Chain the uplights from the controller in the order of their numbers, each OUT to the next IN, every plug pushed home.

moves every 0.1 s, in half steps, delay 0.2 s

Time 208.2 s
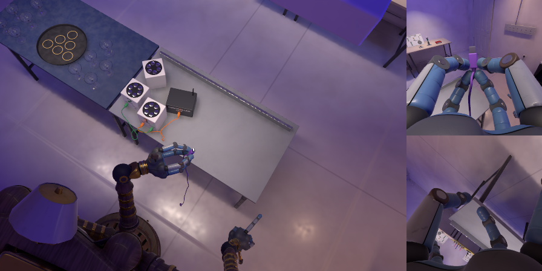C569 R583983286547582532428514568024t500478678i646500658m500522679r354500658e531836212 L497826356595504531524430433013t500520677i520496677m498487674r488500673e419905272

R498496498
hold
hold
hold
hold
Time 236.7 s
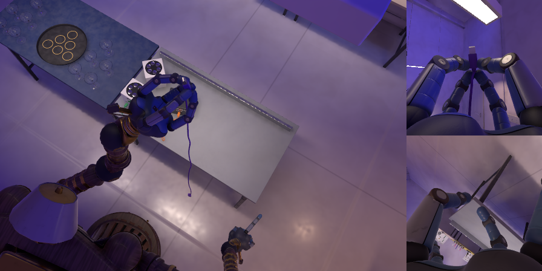C569 R583983286547582532428514568024t500478678i646500658m500522679r354500658e531836211 L495666346572433518471448420013t500520677i519496677m499487674r487500673e416813337

B514499501
B521499502
B527499503
B532499503
B537499504
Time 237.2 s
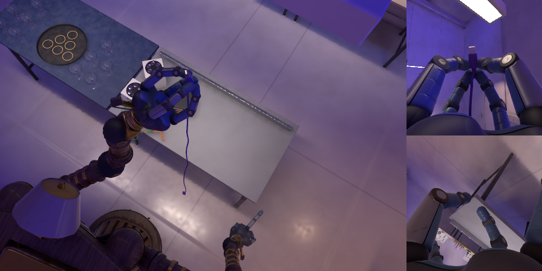C569 R586983295547582533427514567024t500478678i646500658m500522679r354500658e535836220 L498666354572433519472448420013t500520677i519496677m499487674r487500673e419813345

B541498504
B545498504
B548498505
B551498506
B553498506
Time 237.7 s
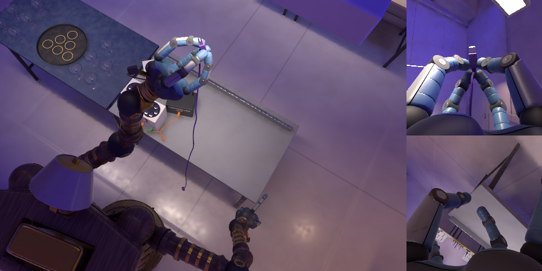C569 R595983320546582534426514566024t500478678i646500658m500522679r354500658e545836244 L506666378572433520473448419013t500520677i519496677m499487674r487500673e428813367

B553499505
B553498505
B552498506
R497496496 B550498506
B548498505
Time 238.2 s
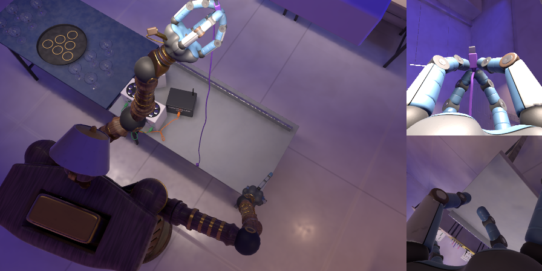C569 R606983352545582534425514565024t500478678i646500658m500522679r354500658e557836275 L516666408571433521475448419013t500520677i519496677m499487674r487500673e437813395

B545498504
B541499504
B536499504
B530499503
B524499502
